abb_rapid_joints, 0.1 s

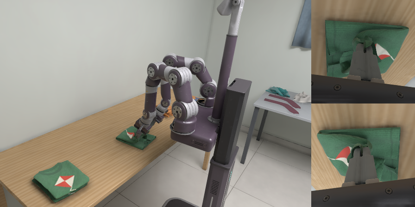R joints -19 34 39 113 0 -31 -71, 394 -76 87, 40 14 -91, -92 2 -40, 3. L joints -19 21 60 98 1 -24 -71, 396 73 86, 40 -14 -91, 91 4 40, 2. Torso joints 776. Base. Camera -306 1218 920, 42 -81 -41, -87 -49 7
T_ROB_R: MoveAbsJ [-18.7,34.1,39.3,112.8,-0.2,-31.4,-71.4], vmax, fine, tool0;
T_ROB_R: g_MoveTo 2.8;
T_ROB_L: MoveAbsJ [-19.3,20.7,60.3,97.7,0.8,-23.9,-71.1], vmax, fine, tool0;
T_ROB_L: g_MoveTo 2.5;
Set_torso [775.8];
Set_base [0.0,0.0,0.0];

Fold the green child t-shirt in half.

T_ROB_R: MoveAbsJ [-19.1,37.3,44.1,111.4,0.0,-42.6,-71.2], vmax, fine, tool0;
T_ROB_R: g_MoveTo 0.7;
T_ROB_L: MoveAbsJ [-19.8,23.4,65.1,96.1,1.0,-34.5,-70.7], vmax, fine, tool0;
T_ROB_L: g_MoveTo 0.5;
Set_base [0.1,0.0,0.0];
